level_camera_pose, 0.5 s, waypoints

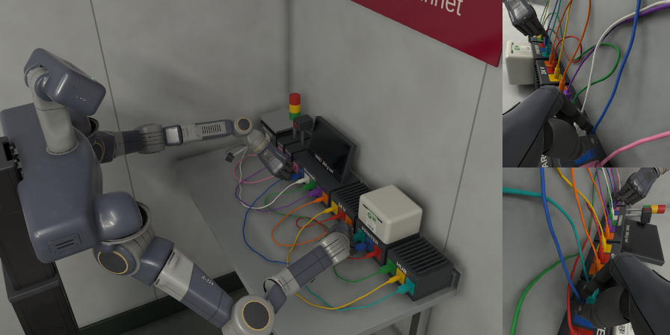R 237 1045 1083, 66 69 29, -39 -1 92, 0, tips 15 37 125, 16 55 126, 6 44 69, -10 41 61, -21 40 55. L 72 1045 1443, 54 78 31, -40 -9 91, 0, tips 15 -37 125, 16 -54 126, 7 -44 69, -10 -40 61, -21 -40 55. Base. Camera 1091, -3 57 82, 100 5 0
R559761521566569529461499592000t500500500i500500500m500500500r500500500l500500500 L518761611554578531460491591000t500500500i500500500m500500500r500500500l500500500 B500500500

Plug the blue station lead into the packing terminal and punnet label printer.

R562761522566569529461498592000t501505498i501494498 L521761612553579532460490591000t500493498i501507498r500500501
